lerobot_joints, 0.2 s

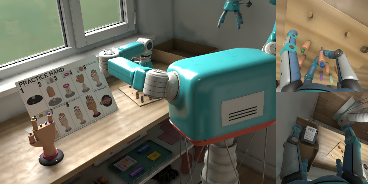R joints 130 78 -93 92 -57 105 131, 438 -324 328, 0 0 -100, 0 100 0, 126, tips 0 -73 123, 72 0 123, 0 72 123, -72 0 123. L joints 90 43 -74 86 -88 88 49, 524 144 56, 0 0 -100, 98 -21 0, 11, tips 0 12 122, 81 0 119, 0 -13 122, -84 0 118. Torso joints 297. Base. Camera -935 692 797, 84 -28 -46, -35 -93 -7
{"right_j1.pos": 129.8, "right_j2.pos": 78.0, "right_j3.pos": -93.2, "right_j4.pos": 91.7, "right_j5.pos": -57.2, "right_j6.pos": 105.1, "right_j7.pos": 131.4, "right_grip.pos": 100, "right_thumb_x.pos": 0.0, "right_thumb_y.pos": -72.6, "right_thumb_z.pos": 123.2, "right_index_x.pos": 72.4, "right_index_y.pos": 0.0, "right_index_z.pos": 123.3, "right_middle_x.pos": 0.0, "right_middle_y.pos": 72.4, "right_middle_z.pos": 123.3, "right_ring_x.pos": -72.4, "right_ring_y.pos": 0.0, "right_ring_z.pos": 123.3, "left_j1.pos": 89.7, "left_j2.pos": 43.2, "left_j3.pos": -74.0, "left_j4.pos": 86.1, "left_j5.pos": -88.0, "left_j6.pos": 88.0, "left_j7.pos": 49.3, "left_grip.pos": 9, "left_thumb_x.pos": 0.0, "left_thumb_y.pos": 11.9, "left_thumb_z.pos": 121.9, "left_index_x.pos": 80.8, "left_index_y.pos": 0.0, "left_index_z.pos": 119.2, "left_middle_x.pos": 0.0, "left_middle_y.pos": -12.5, "left_middle_z.pos": 122.0, "left_ring_x.pos": -84.5, "left_ring_y.pos": 0.0, "left_ring_z.pos": 117.7, "t1.pos": 297.3, "forward.pos": 0.0, "left.pos": 0.0, "turn_left.pos": 0.0}

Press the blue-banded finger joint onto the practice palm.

{"right_j1.pos": 129.8, "right_j2.pos": 78.0, "right_j3.pos": -93.2, "right_j4.pos": 91.7, "right_j5.pos": -57.2, "right_j6.pos": 105.1, "right_j7.pos": 131.4, "right_grip.pos": 100, "right_thumb_x.pos": 0.0, "right_thumb_y.pos": -72.5, "right_thumb_z.pos": 123.2, "right_index_x.pos": 72.3, "right_index_y.pos": 0.0, "right_index_z.pos": 123.3, "right_middle_x.pos": 0.0, "right_middle_y.pos": 72.3, "right_middle_z.pos": 123.3, "right_ring_x.pos": -72.3, "right_ring_y.pos": 0.0, "right_ring_z.pos": 123.3, "left_j1.pos": 90.0, "left_j2.pos": 43.4, "left_j3.pos": -73.9, "left_j4.pos": 86.2, "left_j5.pos": -87.7, "left_j6.pos": 88.4, "left_j7.pos": 49.2, "left_grip.pos": 0, "left_thumb_x.pos": 0.0, "left_thumb_y.pos": -3.1, "left_thumb_z.pos": 112.9, "left_index_x.pos": 75.7, "left_index_y.pos": 0.0, "left_index_z.pos": 121.8, "left_middle_x.pos": 0.0, "left_middle_y.pos": 10.5, "left_middle_z.pos": 107.0, "left_ring_x.pos": -81.5, "left_ring_y.pos": 0.0, "left_ring_z.pos": 119.6, "t1.pos": 297.3, "forward.pos": 0.0, "left.pos": 0.0, "turn_left.pos": 0.0}
